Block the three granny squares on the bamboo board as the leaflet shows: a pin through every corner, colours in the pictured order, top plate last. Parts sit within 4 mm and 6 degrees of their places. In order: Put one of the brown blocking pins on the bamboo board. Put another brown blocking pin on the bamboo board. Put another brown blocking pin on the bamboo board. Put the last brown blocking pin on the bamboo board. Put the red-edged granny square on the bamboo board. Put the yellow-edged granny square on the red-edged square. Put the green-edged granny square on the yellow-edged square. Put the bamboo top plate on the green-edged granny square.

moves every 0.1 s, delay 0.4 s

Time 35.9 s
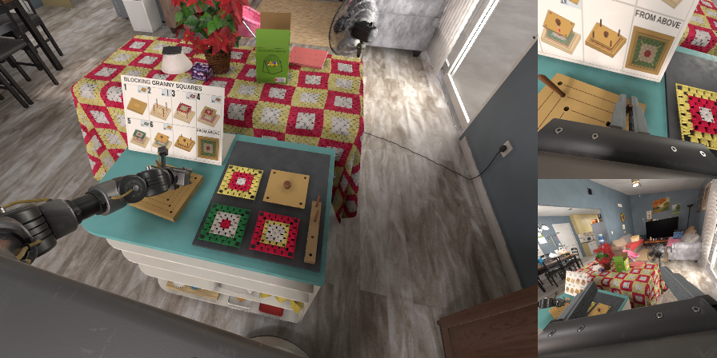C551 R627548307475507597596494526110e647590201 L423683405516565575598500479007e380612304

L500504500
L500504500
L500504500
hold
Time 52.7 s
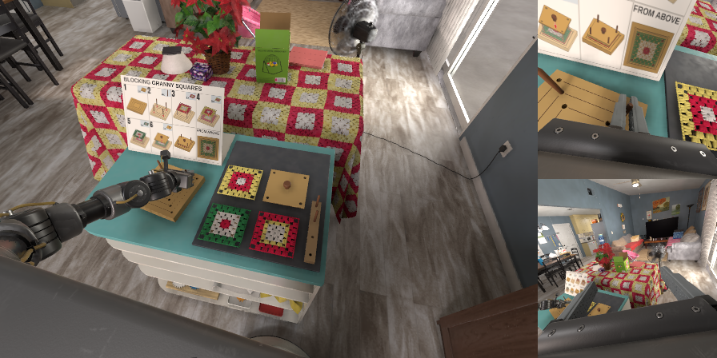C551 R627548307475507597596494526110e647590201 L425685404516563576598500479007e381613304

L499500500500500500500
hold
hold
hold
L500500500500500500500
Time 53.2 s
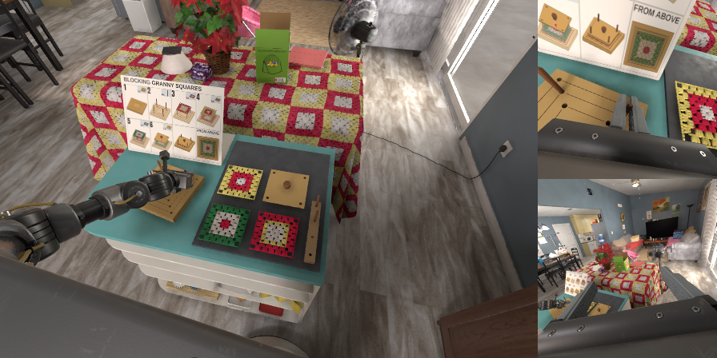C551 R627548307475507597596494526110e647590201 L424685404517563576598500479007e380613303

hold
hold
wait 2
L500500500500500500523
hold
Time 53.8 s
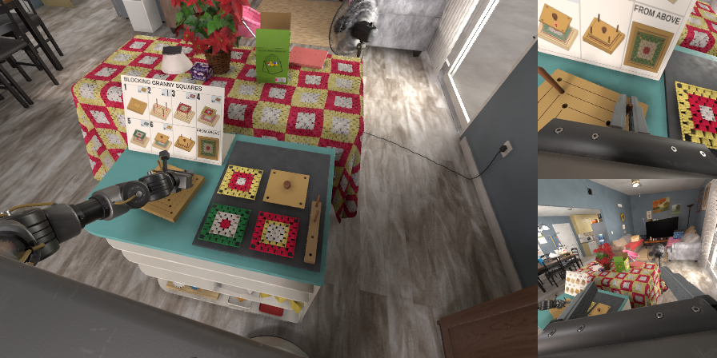C551 R627548307475507597596494526110e647590201 L424685404517563576598499479007e381613303

hold
hold
hold
hold
L499496496499500501500
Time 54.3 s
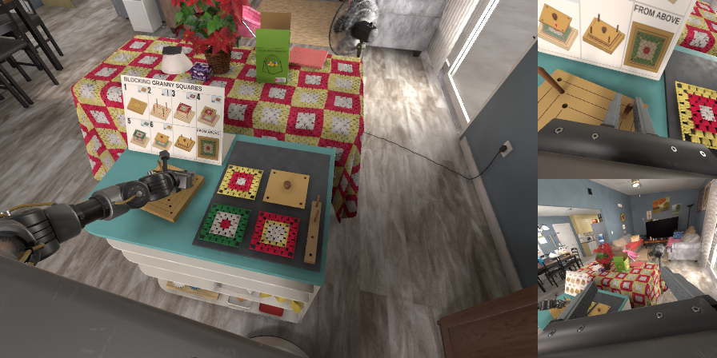C551 R627548307475507597596494526110e647590201 L424685404517563576598499479028e381613303

L497489489498500501500
L495477481
L494465475
L505462473500502500500
L523469474500505500500
L541480478500509500500
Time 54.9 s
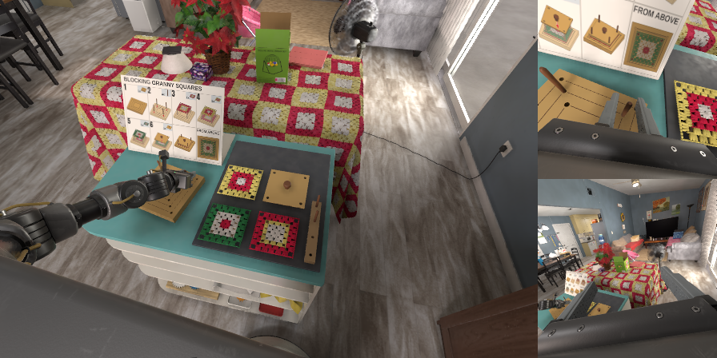C551 R627548307475507597596494526110e647590201 L424682401516564575598500479030e376610301

L551491482499511500500
L557497484499511500500
L557500485500511500500
L557499484500511500500
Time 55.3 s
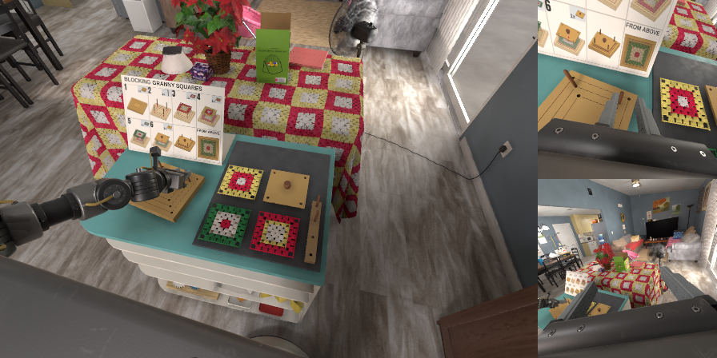C551 R627548307475507597596494526110e647590201 L429669391519564574597500475030e369604299

L556499484500511500500
L557499483500511499500
L556501483499512499500
L556501482499512500500
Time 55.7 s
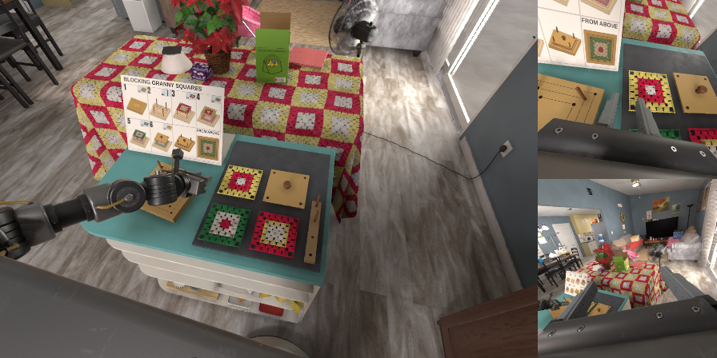C551 R627548307475507597596494526110e647590201 L450668384530565570592500460030e376610301

L555501482500511500500
L555502480500511500500
L555502480500511500500
L555504479499511500500
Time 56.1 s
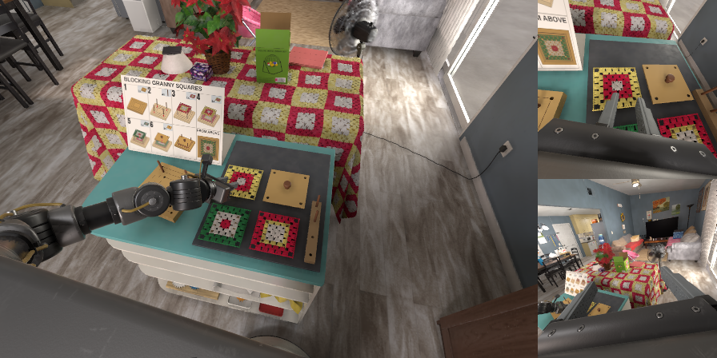C551 R627548307475507597596494525110e647590201 L473668377541565564584500446030e386616306

L554505479499511500500
L554506478500512500500
L553505478500511500500
L550506478500510499500
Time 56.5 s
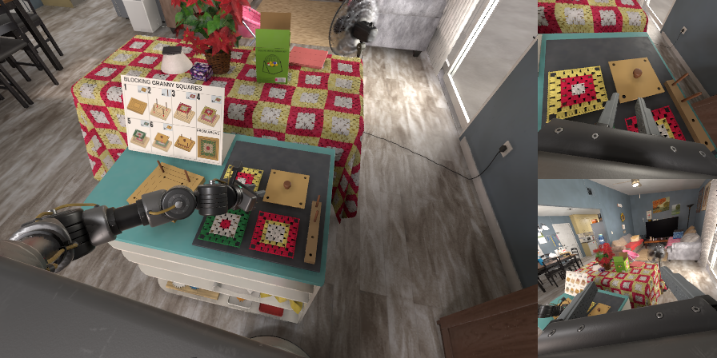C551 R627548307475507597596494525110e647590201 L496668370550565557575500434030e399622309

L546506478500510499500
L539505481500509500500
L529504486499506500500
L518503491499504500500
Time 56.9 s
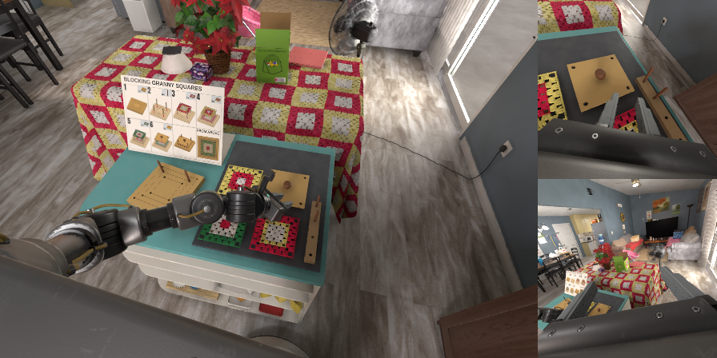C551 R627548307475507597596494525110e647590201 L517671361558565548564500423030e413626312

hold
hold
hold
hold
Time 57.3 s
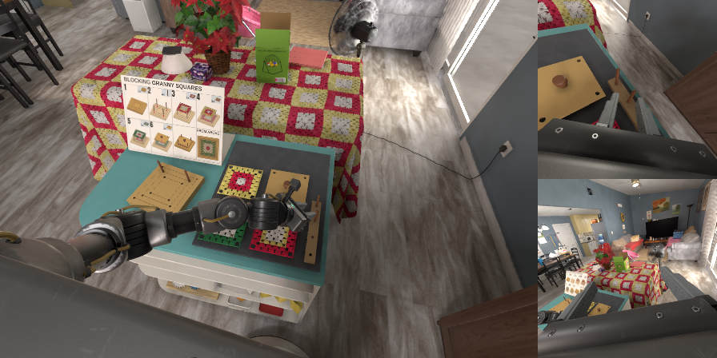C551 R627548307475507597596494525110e647590201 L532673354563565542556499417030e423628313

L506508504501500500500
L511516508
L514520509502500499500
L513518509
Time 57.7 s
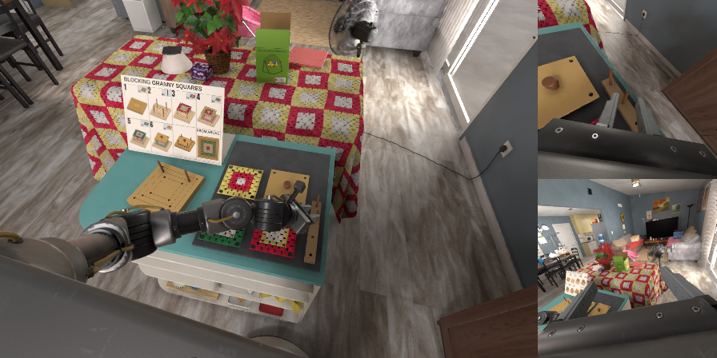C551 R627548307475507597596494526110e647590201 L533673353564565541555499416030e423628313

L511515506
L509511506
L507510505
L506509504
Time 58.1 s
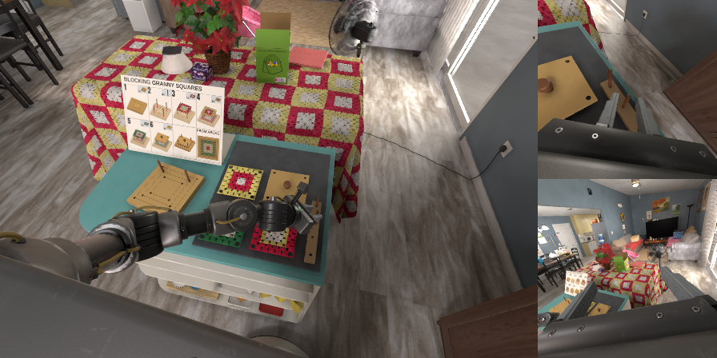C551 R627548307475507597596494525110e647590201 L537679356564564542555500416030e429629312

L504505503
hold
L500500500
L500500499500500500470e501503497
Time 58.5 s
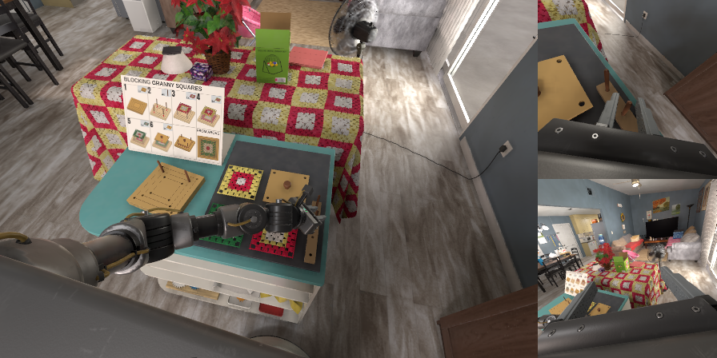C551 R627548307475507597596494526110e647590201 L541684359564564542555500416030e434629312

hold
hold
hold
hold
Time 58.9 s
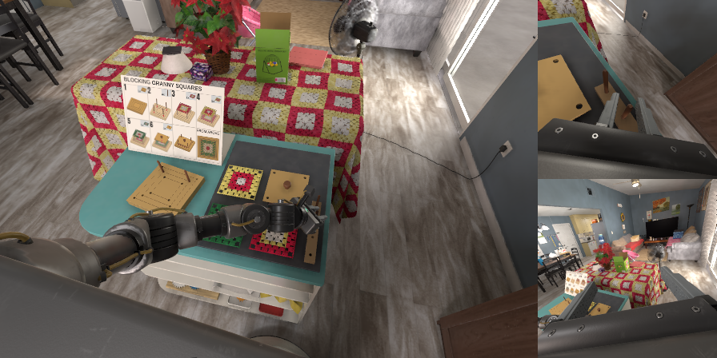C551 R627548307475507597596494526110e647590201 L541685359564564542555500416030e435630312

hold
hold
hold
L500494500
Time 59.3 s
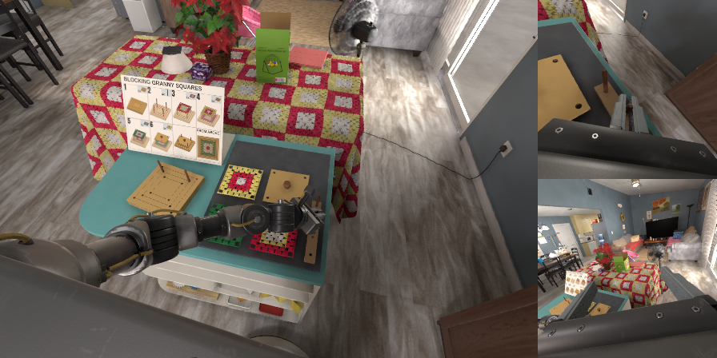C551 R627548307475507597596494526110e647590201 L541685359564564542555500416007e435630311

L500489500
L499486501
L499485500
L496479501500497500500
L490473503500494500500
L474474506500490500500
